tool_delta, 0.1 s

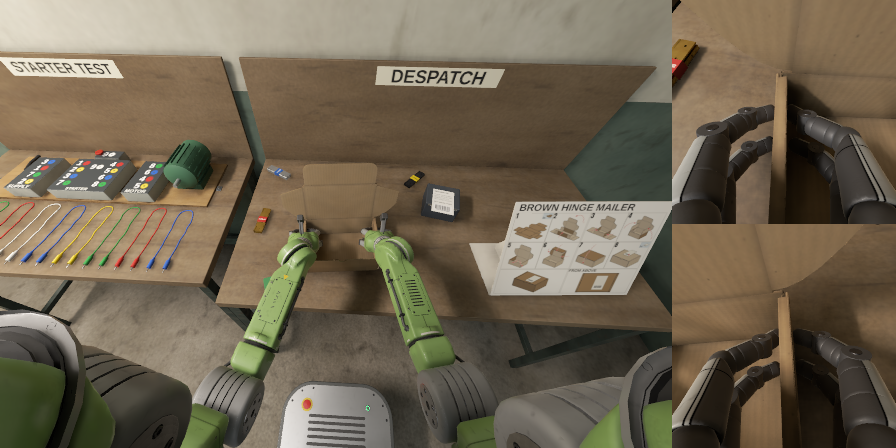R 126 718 505, -7 68 73, 100 9 1, 5, tips 19 -6 145, 18 15 145, -18 18 145, -18 -10 143. L -99 716 498, -2 68 73, 100 -3 5, 5, tips 19 6 145, 18 -14 144, -18 -15 144, -18 13 142. Base. Camera 1556, 0 79 61, 100 0 0

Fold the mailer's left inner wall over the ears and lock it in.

R494502504500502500495t500509496i499492496m499492497r500500500 L483498514500502500495t500492497i500509497m500505498r500500500 B500500500
